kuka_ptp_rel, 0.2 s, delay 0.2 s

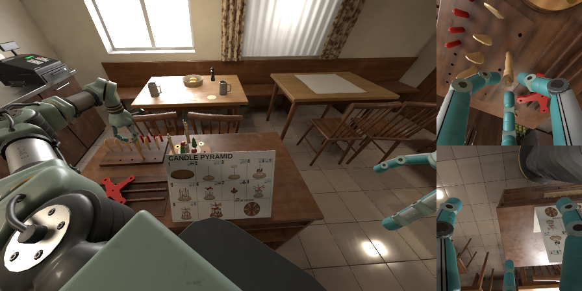R joints 105 45 -75 116 -120 138 114, 402 -204 391, 0 0 -100, 0 100 0, 142, tips 0 -82 147, 71 41 147, -71 41 147. L joints 102 90 -106 71 -121 104 -135, 321 704 191, 0 0 -100, 11 -99 0, 30, tips 0 23 146, 20 -12 146, -19 -11 146. Torso joints 447. Base. Head 33 44. Camera 94 46 667, 60 39 -70, 54 -84 0

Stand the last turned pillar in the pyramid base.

R: PTP_REL {A1 0.00, A2 0.03, A3 0.03, A4 0.06, A5 0.02, A6 0.01, A7 0.03}
L: PTP_REL {A1 -2.67, A2 -0.46, A3 -1.35, A4 -0.66, A5 4.16, A6 -5.28, A7 1.62}
L: GRIP(29.7)
